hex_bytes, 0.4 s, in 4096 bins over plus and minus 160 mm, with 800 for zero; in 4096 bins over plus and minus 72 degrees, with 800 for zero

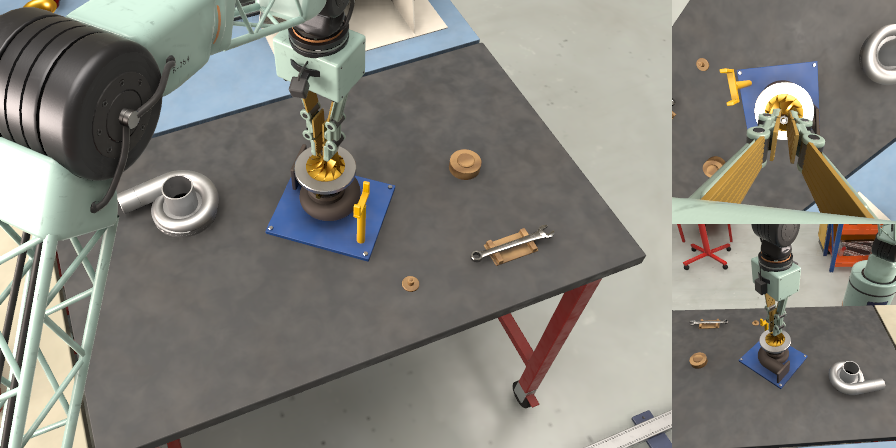R -37 929 817, 0 100 0, -84 0 53, 11. Base. Camera 1123, -1 82 57, 100 2 0

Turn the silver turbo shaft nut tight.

800800800801802BF3FFF800800800
